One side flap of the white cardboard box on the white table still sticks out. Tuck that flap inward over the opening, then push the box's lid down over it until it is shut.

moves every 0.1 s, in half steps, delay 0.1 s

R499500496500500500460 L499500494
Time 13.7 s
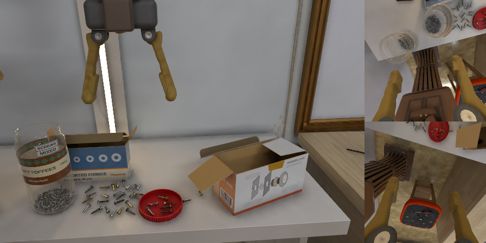C522 R482532343499600499600501507100e427441302 L399531373499600500600501506100e346456318

R505506503501492496460
R512522514501480487460
R519542526503464477460
R525558537503450468460
R529568544503440462460
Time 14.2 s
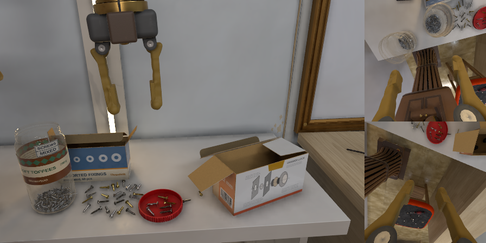C522 R484536346507600500598493519039e427442303 L399531373500600500600500506100e346456318

R531572550505434460469
R531576550505432460500
R529576551505432460500
R528576549505432460500
R528576549507432459500
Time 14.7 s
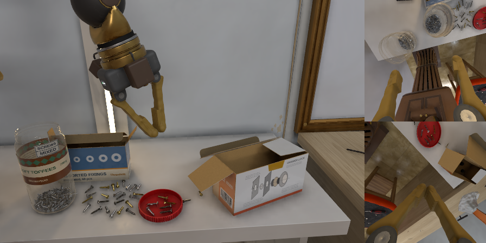C522 R490552356532594511574469559000e431445312 L399531373500600500600500506100e346456318

R528578549507432459500
R528580547506432457500
R525582545506432457500
R523582542505432460500e532596607
R519580537505434462500e527606604
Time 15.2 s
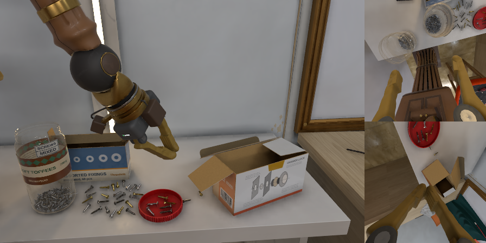C522 R495568367547582533527451583000e440453326 L399531373500600500600500506100e346456318

R517578529506438464500e522612598
R513568519505448468500e510610584
R509554512504458474500
R505536505502472483500
hold
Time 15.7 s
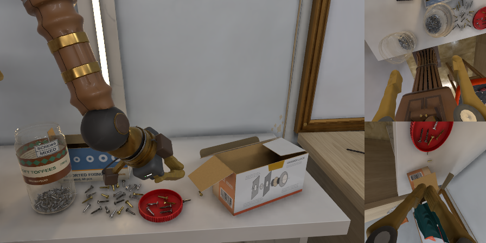C522 R498583373548570553483448584000e446471343 L399531373500600500600500506100e346456318

R503508497501494496500
hold
hold
hold
hold
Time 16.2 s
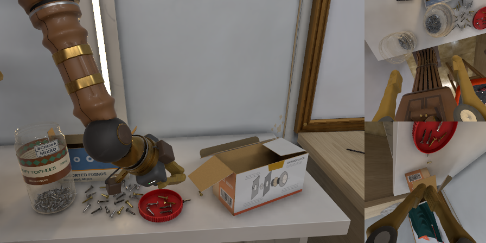C522 R498585373547568555478448583000e446476346 L399531373500600500600500506100e346456318

R501498496
R502496493
hold
hold
R503498495
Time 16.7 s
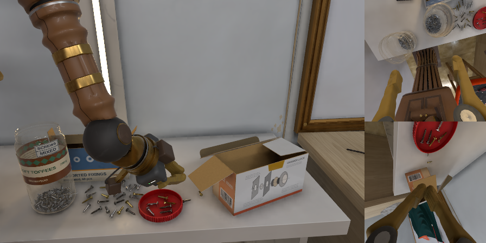C522 R498584373547568555478448583000e446476346 L399531373500600500600500506100e346456318

hold
hold
R504534499
R507570502
R515602511
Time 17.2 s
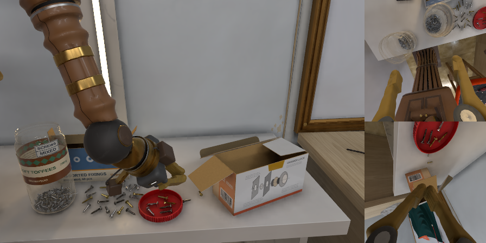C522 R499587373547568555478448583000e447476346 L399531373500600500600500506100e346456318

R522610523e519620543
R537592541
R547560550
R536506537
R513454513
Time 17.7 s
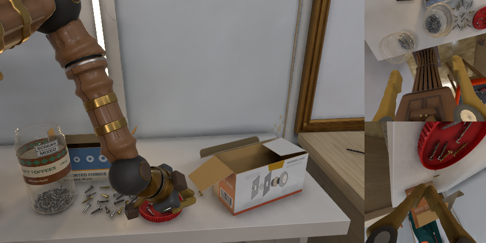C522 R505605380548568555478448583000e452496353 L399531373500600500600500506100e346456318

R495402497
R494372491e476390461
R515366501
R540376511
R563394524
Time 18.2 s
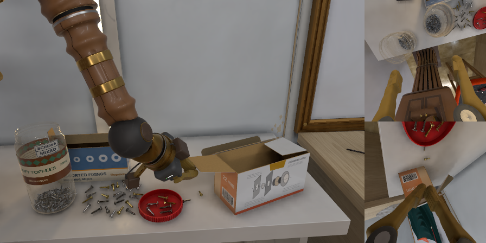C522 R506585382547568556478448583000e451479347 L399531373500600500600500506100e346456318

R579414530
R591444536
R598474538
R595504537
R584526533
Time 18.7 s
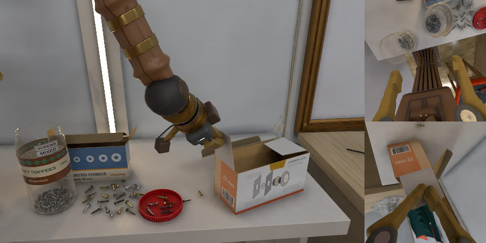C522 R522572389547569555478448583000e462467338 L399531373500600500600500506100e346456318

R565542523e556570526
R545552516e541574531
R527552508e522570532
R513544501e506562534
R503528497e496548528
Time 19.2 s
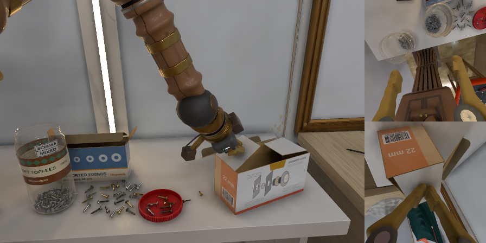C522 R534581394547569555478449583000e474476340 L399531373500600500600500506100e346456318

Re493534522
R501502496
hold
hold
hold
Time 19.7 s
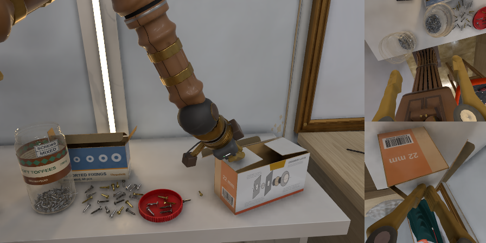C522 R534584394547568555478448583000e475480341 L399531373500600500600500506100e346456318

hold
R480480493509504496513
R457464494518510491500
R421462507529518485500
R399474526538522478500
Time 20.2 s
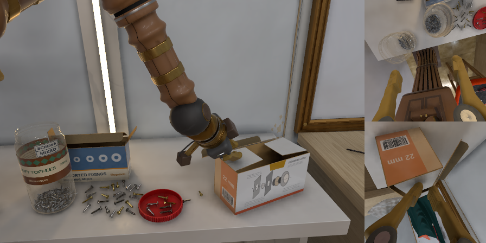C522 R530581394551564558479444580013e471479342 L399531373499600500600501506100e346456318

R398510545541526476500e317610569
R411546557543526475500e338654560
R440570558542524477500
R469578551537522481500
R493566539530518487500
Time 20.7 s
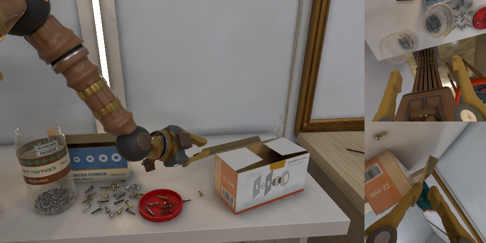C522 R513586405569537562481426565013e440496354 L399531373500600500600500506100e346456318

R511548530522512490500
R527530526513508493500
R539516525507504496500
R543510526506502501500
R541506525512502505500
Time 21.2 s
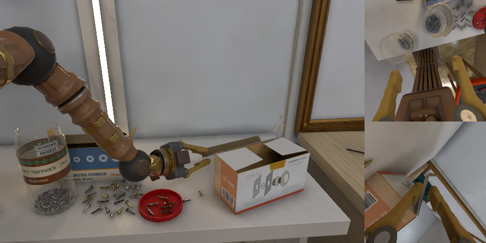C522 R516595412576525560482420557013e437516356 L399531373500600500600500506100e346456318

R524492523532506521500
R506476517556512538500
R495460514581518552500
R494452508595520561500
R497448505603522568500
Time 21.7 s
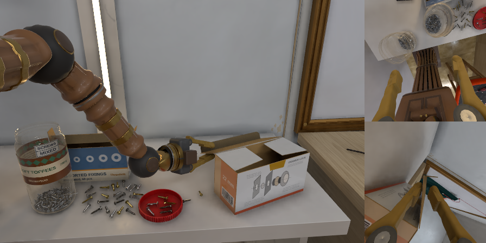C522 R520592417575521562504404528013e445516356 L399531373500600500600500506100e346456318

R500446500606520571500
R503444495608520571500
R505446488605518569500
R505454486593516562500
R506462484583514552500
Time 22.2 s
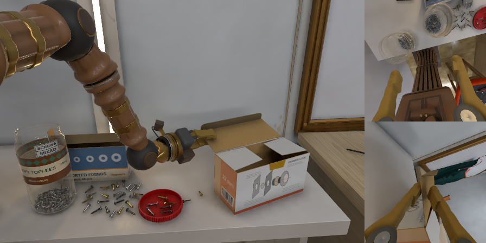C522 R520582417576511563549425455013e455506355 L399531373500600500600500506100e346456318

R510458475585516552500
R516450463594518555500
R524450447603518561500e573490478
R529456442598518556500e572494476
R518474456544512522500
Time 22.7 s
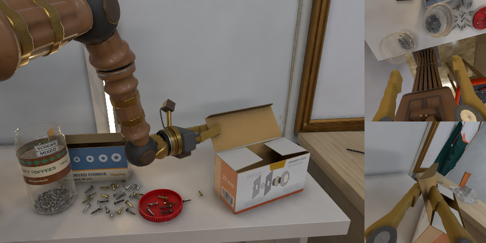C522 R522573411581503559559491420013e467500351 L399531373500600500600500506100e346456318

R499490478482504484500
R466502477438500457500
R442508465429498451500
R450508463448500465500
R471504474472500480500
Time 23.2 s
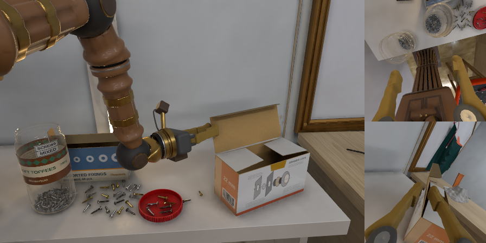C522 R518572405583502556554471421013e466497351 L399531373500600500600500506100e346456318

hold
hold
L499498496
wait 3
R499498496
hold
hold
R492468492499508515500
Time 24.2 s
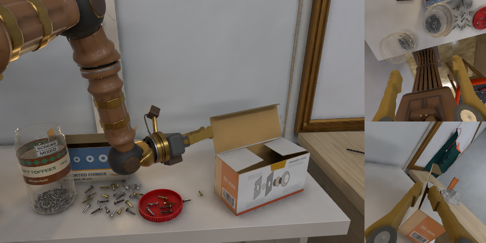C522 R516572403583501556552463424013e461497352 L399531373500600500600500506100e346456318

R485438489501516529500
R483406498500522543500
R489398513500526549500
R515414544499528554500
R540444573499528556500
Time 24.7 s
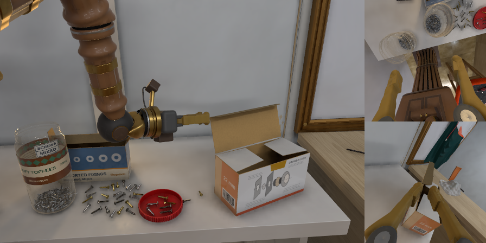C522 R514561403586518547550472418013e464479345 L399531373500600500600500506100e346456318

R562482588499528556500
R573512587501528555500
R578538576501528555500
R581554561501528553500
R573564538499524548500
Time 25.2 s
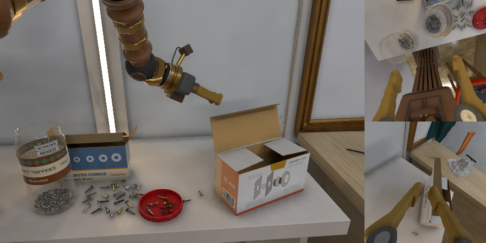C522 R525557420581551529539489409013e476480341 L399531373500600500600500506100e346456318

R563566515500520541500
R551564500500516535500
R542538477502512524500
R530504456
R528474429
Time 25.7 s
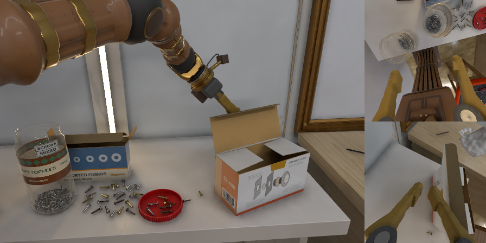C522 R537569427566573517527499404013e484501344 L399531373500600500600500506100e346456318

R532458412
R538470402
R540488404
R537512409
R534524418
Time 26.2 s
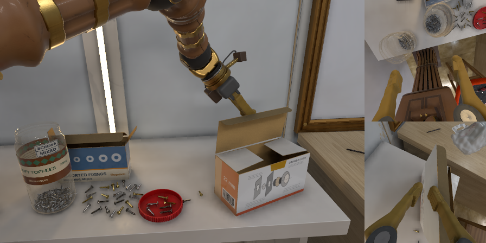C522 R545565411564575518526500404013e497487330 L399531373500600500600500506100e346456318

R530538427
R526548438
R522554447
R516554457
R512548466
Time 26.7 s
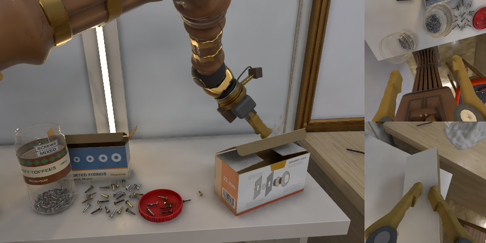C522 R551573399564574517526500403013e502487325 L399531373500600500600500506100e346456318

R506540476
R504532483
R501524487
hold
hold
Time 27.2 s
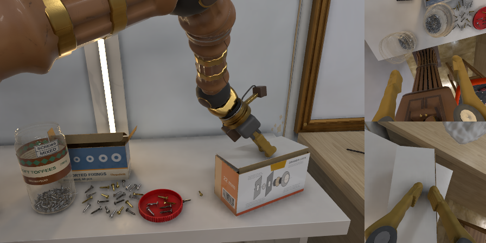C522 R552583395565574517526500403013e503491326 L399531373500600500600500506100e346456318

R498484492
R496464493
R485432489
R470404485
R470410485
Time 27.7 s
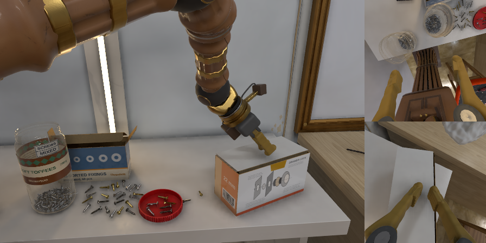C522 R552579395564575517526500403013e503489324 L399531373500600500600500506100e346456318

R478438487
hold
hold
hold
hold
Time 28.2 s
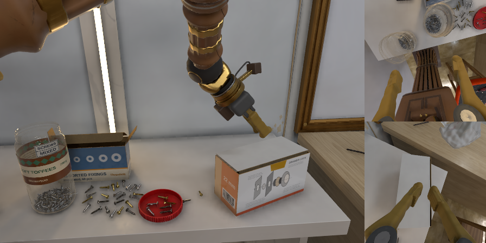C522 R548568394564575517526500403013e503481320 L399531373500600500600501506100e346456318

hold
R490480492500500500540
R481462490500500500540
R470442487500500500540
R465434484500500498540
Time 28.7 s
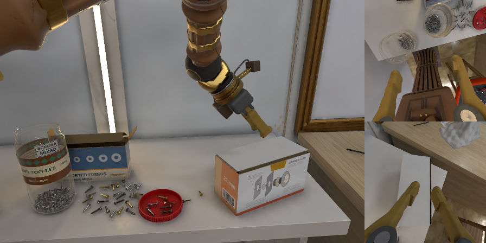C522 R546566394564575517526500403034e503480319 L399531373500600500600501506100e346456318

R467438483500500498540
R472446486500500500527e473480517
R481462488
hold
hold
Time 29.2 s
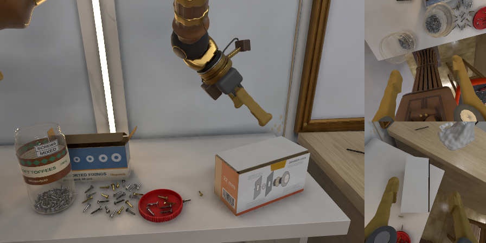C522 R540555392564575518527500404100e501472314 L399531373500600500600500506100e346456318

hold
hold
hold
hold
hold
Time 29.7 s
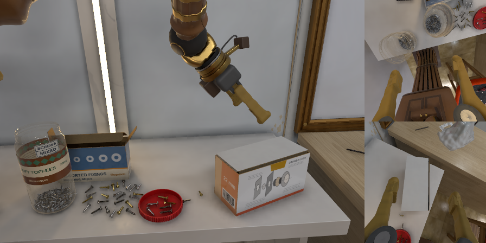C522 R539554392564575518526500404100e500471314 L399531373500600500600500506100e346456318

hold
hold
hold
hold
hold
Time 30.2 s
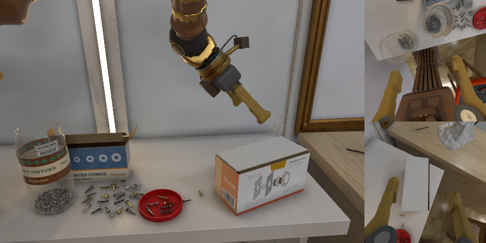C522 R539554392564575518526500404100e500471314 L399531373500600500600500506100e346456318

hold
hold
hold
hold
hold
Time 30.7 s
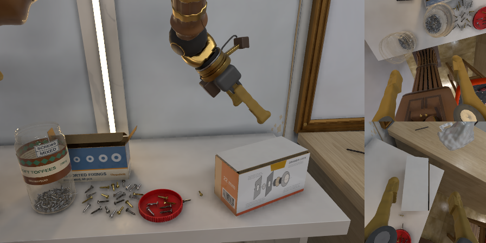C522 R539554392564575518526500404100e500471314 L399531373500600500600500506100e346456318

done
